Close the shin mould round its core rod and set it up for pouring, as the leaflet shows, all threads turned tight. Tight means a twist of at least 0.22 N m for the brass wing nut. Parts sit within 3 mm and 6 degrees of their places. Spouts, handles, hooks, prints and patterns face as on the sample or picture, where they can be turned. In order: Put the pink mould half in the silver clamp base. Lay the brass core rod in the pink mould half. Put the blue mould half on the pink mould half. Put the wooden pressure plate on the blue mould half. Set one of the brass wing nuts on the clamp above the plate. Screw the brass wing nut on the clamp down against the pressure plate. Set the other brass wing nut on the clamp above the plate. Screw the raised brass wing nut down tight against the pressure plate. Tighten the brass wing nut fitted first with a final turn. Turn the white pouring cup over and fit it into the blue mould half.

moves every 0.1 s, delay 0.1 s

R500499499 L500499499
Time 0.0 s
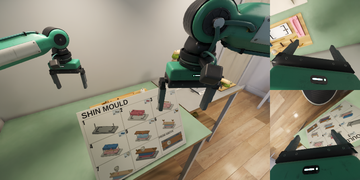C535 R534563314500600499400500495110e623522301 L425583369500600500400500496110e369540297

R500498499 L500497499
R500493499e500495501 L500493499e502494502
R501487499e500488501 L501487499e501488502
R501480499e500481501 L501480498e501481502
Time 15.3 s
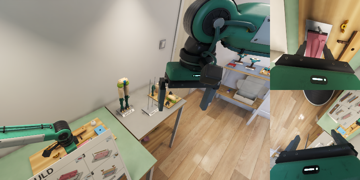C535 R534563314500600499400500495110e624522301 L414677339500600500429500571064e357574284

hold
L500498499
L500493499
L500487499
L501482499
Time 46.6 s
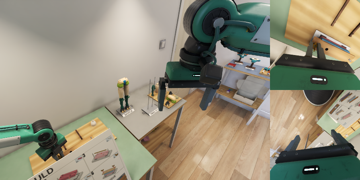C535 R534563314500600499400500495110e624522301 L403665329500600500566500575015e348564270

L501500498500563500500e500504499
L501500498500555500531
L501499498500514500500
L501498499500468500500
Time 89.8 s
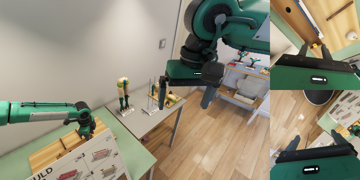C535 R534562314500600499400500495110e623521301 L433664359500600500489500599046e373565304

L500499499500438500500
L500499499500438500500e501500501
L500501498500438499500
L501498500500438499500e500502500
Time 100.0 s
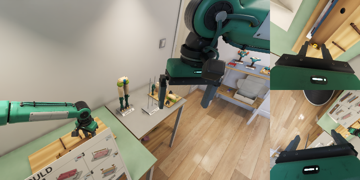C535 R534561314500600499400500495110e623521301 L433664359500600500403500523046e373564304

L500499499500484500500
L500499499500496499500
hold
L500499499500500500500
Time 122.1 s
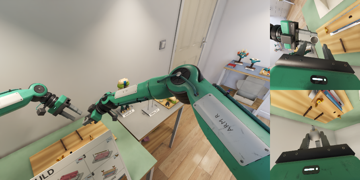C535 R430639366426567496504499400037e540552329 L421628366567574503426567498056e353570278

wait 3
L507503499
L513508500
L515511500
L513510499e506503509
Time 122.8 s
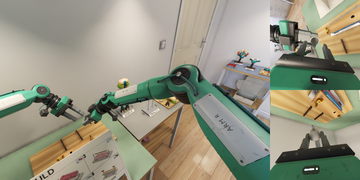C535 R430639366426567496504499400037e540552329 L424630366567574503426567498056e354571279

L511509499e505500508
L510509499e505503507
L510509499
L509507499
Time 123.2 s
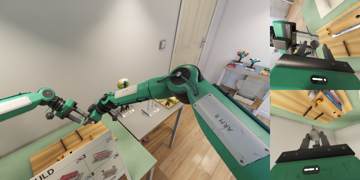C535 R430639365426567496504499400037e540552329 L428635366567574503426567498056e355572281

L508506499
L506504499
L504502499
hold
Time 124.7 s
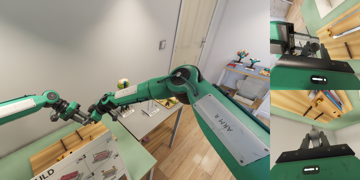C535 R430639366426567496504499400037e540552329 L431638366566575503425566498037e356573283

hold
hold
R502498499
R504495499
R509491499
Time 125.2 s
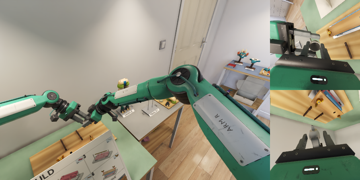C535 R430639365426567496504499400056e541552329 L431638366566575503425566498037e356573283

R516485499
R523480500 L501499498
R526477500 L498501494500501503500
R525478499 L494505487500502508500
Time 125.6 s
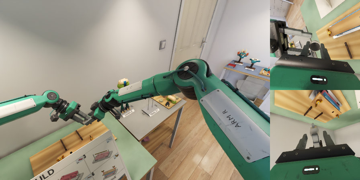C535 R436634365426567496504499400056e546547329 L431638366566575503425566498037e356573283

R519482499 L487513477500504515500
R513488499 L481522467500506522500
R506495499 L476529460501508528500
L473532457501509531500e497486497
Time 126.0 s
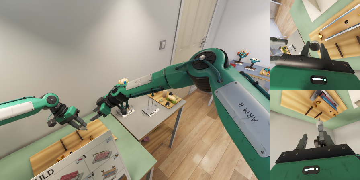C535 R443627366426567496504499400056e553540329 L426644358551586499414551502037e354570280

R501499499e497502500 L474530459502509530500
Re496500500 L477525464503508527500
L483517473502505519500
L489511483501503512500
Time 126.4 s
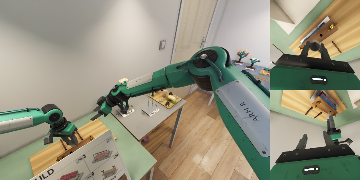C535 R444626366426567496504499400056e553539329 L414657340508600498401508515037e352565278

L496504492501502506500
L500501497
L501499499
hold
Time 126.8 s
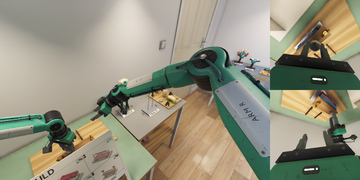C535 R444626366426567496504499400056e553539329 L412659337500600499402500517037e353565278

hold
L501500499
L501502499499499500500
L501504499
L501505499
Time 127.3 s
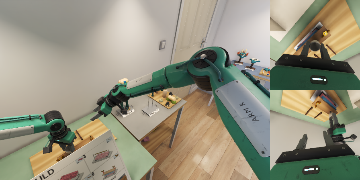C535 R444626366426567496504499400056e553539329 L412661337500600498401500517037e353566279

L501506499
L501506499
L501505499
L501505499
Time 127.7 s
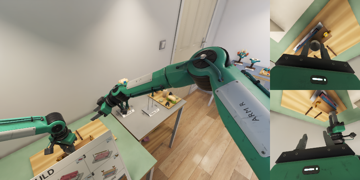C535 R444626366426567496504499400056e553539329 L412663337500600498401500517037e353567279

L501503499
hold
hold
L501500499500500500515
hold
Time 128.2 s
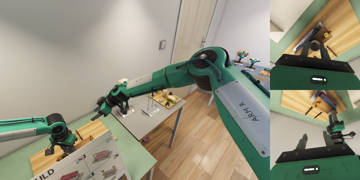C535 R444626366426567496504499400056e553539329 L412664337500600498401500517037e353567280

hold
hold
L501495499
L501489499
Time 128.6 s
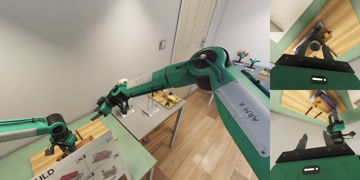C535 R444626366426567496504499400056e553539329 L412664337500600498401500517052e353567279

L501478499
L501466499
L500457500
L500454500
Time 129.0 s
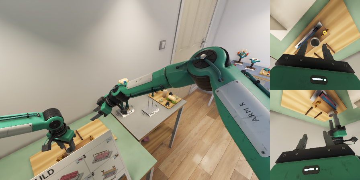C535 R444626366426567496504499400056e553539329 L412654337500600498401500517052e352565277

L501461499
L501472499
L501484499
hold
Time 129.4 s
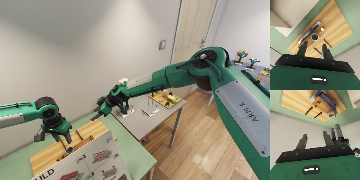C535 R444626366426567496504499400056e553539329 L412640337500600499401500516052e350560274

hold
hold
hold
hold
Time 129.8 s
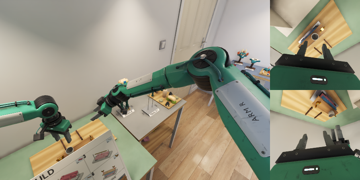C535 R444626366426567496504499400056e553539329 L412639337500600498401500517052e350560274

hold
hold
hold
hold
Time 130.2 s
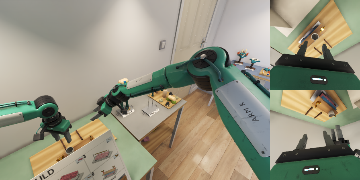C535 R444626366426567496504499400056e553539329 L412639337500600498401500517052e350560274

done
